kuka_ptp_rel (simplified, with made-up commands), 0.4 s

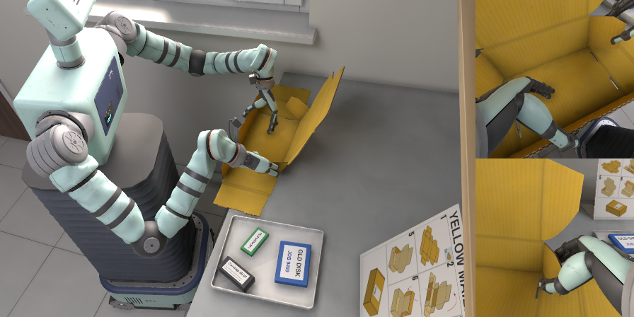R joints 36 24 -31 115 42 -104 130, 522 -71 63, 27 56 -78, 82 -56 -12, 36, tips 13 16 104, 17 65 105, 3 63 105. L joints 45 28 -19 90 104 -123 81, 481 118 44, -59 -34 -73, -81 25 54, 81, tips 13 7 102, 18 -89 104, 3 -88 106. Torso joints 240. Base. Camera 568 -804 952, -12 64 -76, 99 7 -9

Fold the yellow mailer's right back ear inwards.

R: PTP_REL {A1 2.93, A2 -4.31, A3 -2.92, A4 -3.58, A5 -5.06, A6 -0.51, A7 1.20}
R: GRIP(30.8)
R: SET_thumb({thumb_x 0.5, thumb_y 5.2, thumb_z 0.2})
R: SET_index({index_x -0.1, index_y -1.2, index_z 0.4})
R: SET_middle({middle_x 0.1, middle_y -1.7, middle_z -0.4})
L: GRIP(80.4)
L: SET_middle({middle_x 0.8, middle_y -1.3, middle_z -1.1})
